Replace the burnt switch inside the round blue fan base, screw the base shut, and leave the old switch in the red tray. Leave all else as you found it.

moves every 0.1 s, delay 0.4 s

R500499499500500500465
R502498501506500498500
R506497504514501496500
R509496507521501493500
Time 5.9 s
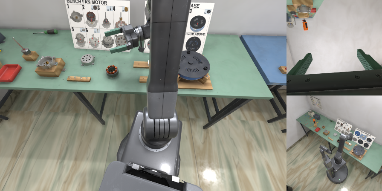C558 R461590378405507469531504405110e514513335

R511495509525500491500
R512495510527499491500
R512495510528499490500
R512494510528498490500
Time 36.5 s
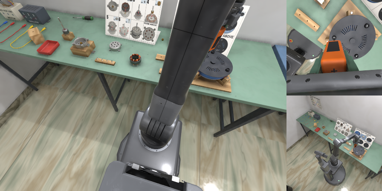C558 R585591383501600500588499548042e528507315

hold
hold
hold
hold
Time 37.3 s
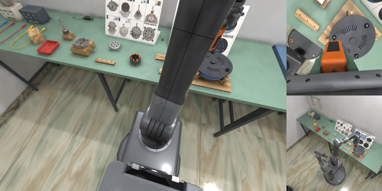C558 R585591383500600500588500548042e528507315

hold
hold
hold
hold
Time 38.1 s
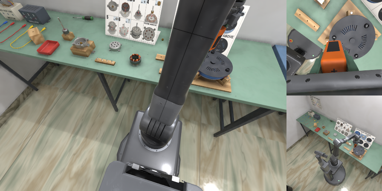C558 R585591383501600500587499548042e528507315

hold
hold
R499505500
R499497500
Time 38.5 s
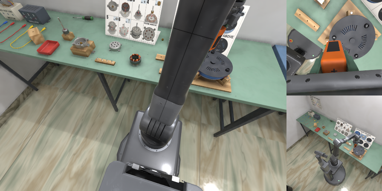C558 R585591383501600500587499548042e528507315

R500486501
R505476504500504500500
R511474509500509500500
R522482521500518500500
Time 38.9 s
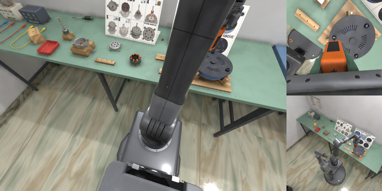C558 R585590383501600500588500548042e528507314

R532491533500527500500
R538496538500531500500
R538496539500531500500
R536496537501530499500
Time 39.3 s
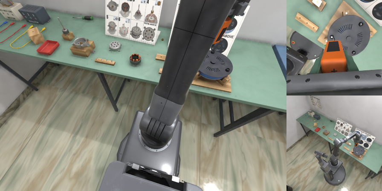C558 R588582386500600499592500540042e528507316

R533500533501528499500
R521509521500518500500
R508516509500508500500
R500511501
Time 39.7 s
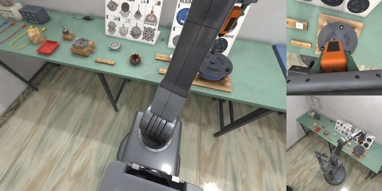C558 R604580402499600498600500495042e540516332

hold
hold
hold
R498503499
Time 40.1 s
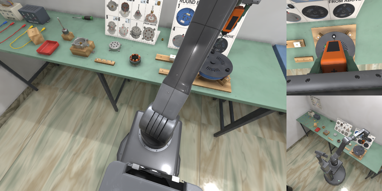C558 R612585410499600498596500472042e549524343

R498508498
R498509498
R498508498
R498506499
R499505499
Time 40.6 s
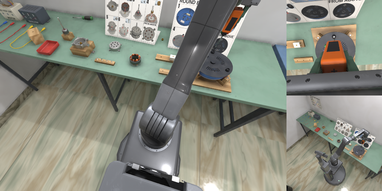C558 R612586410500600499596500472042e549524343

R499504499
R499503499
R499501499
hold
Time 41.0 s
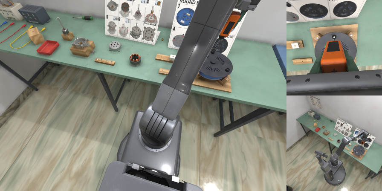C558 R612590410500600499596500473042e549524343

R499501499
hold
hold
R499503499
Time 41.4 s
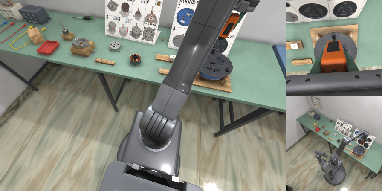C558 R612592410500600499596500473042e549524343

R499505499
R499506499
R499507499
hold
R499508500
hold
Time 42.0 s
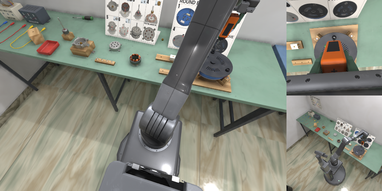C558 R612592410500600499596500472042e549524343

R499508500
hold
R499508499
hold
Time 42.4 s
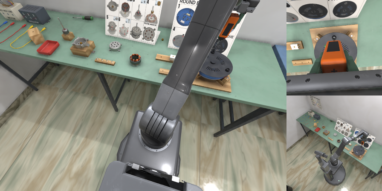C558 R612592410500600499596500472042e549524344

R499508500
hold
hold
R499508499
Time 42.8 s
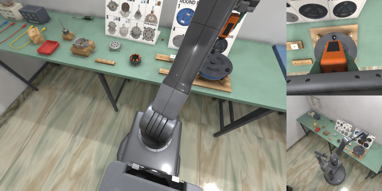C558 R612592410500600500596500472042e549524343

hold
hold
hold
hold
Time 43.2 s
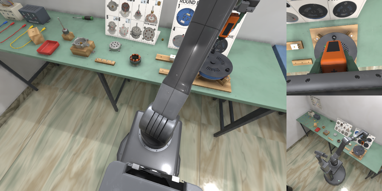C558 R612592410500600499596500472042e549524343

R499509500
hold
hold
hold
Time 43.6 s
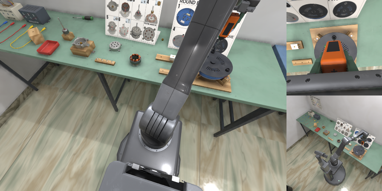C558 R612592410500600500596500472042e549523343

hold
hold
hold
hold
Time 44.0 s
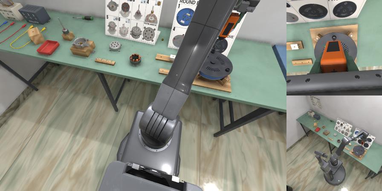C558 R612591410500600500596500472042e549524343

hold
R500510500
R499509500
hold
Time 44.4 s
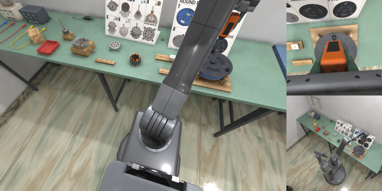C558 R612591410500600500596500472042e549524343

hold
hold
hold
hold
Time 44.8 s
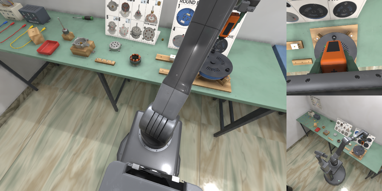C558 R612591410500600500596500472042e549524343

hold
hold
R500508500
hold
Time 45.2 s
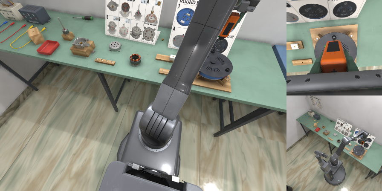C558 R612591410500600500596500472042e549523343

hold
hold
hold
hold
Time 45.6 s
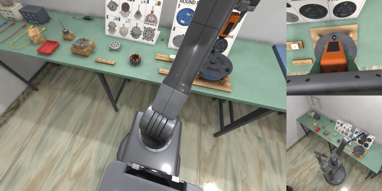C558 R612591410500600499596500472042e549523343

R499509500
hold
hold
hold
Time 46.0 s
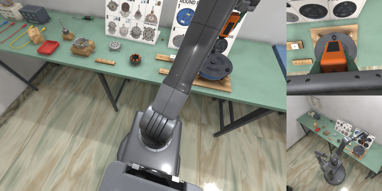C558 R612591410500600499596500472042e549524344

hold
hold
hold
hold
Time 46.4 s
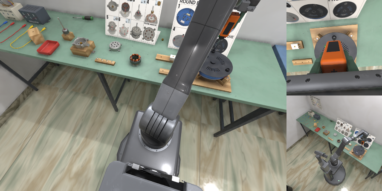C558 R612591410500600499596500472042e549524344

hold
hold
hold
R499499499
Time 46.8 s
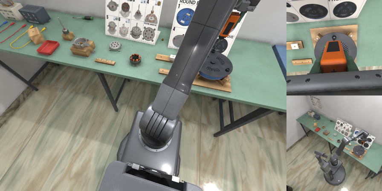C558 R612591410500600499596500472042e549524344

R499489498
R501478493500503500500
R503472485501509499500
R507479468501518499500
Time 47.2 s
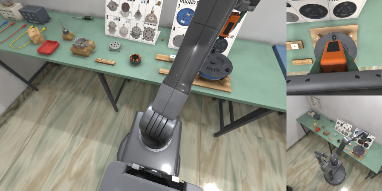C558 R612591410500600499596500472042e549524344

R511489454500527500500
R513493448500531500500
R513494448500532500500
R512496449500531500500
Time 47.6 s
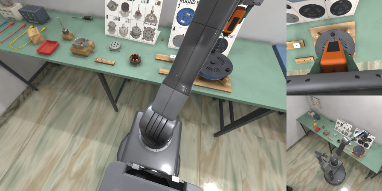C558 R613583405500600499593499463042e548522340

R511500453500528500500
R507509469499518500500
R503516487499508500500
R499512498
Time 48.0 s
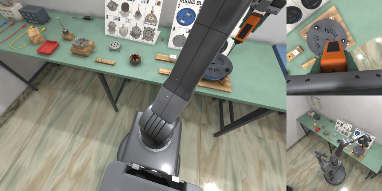C558 R619581383500600500567500426042e546515328

hold
R498498499
hold
hold
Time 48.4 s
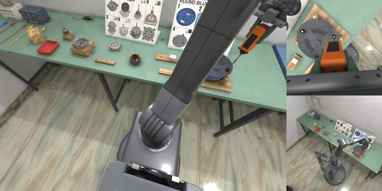C558 R621586372499600499548500412042e546513322

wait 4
R498502499
R497506498501501500500
R497508498
R498507499
R498505499
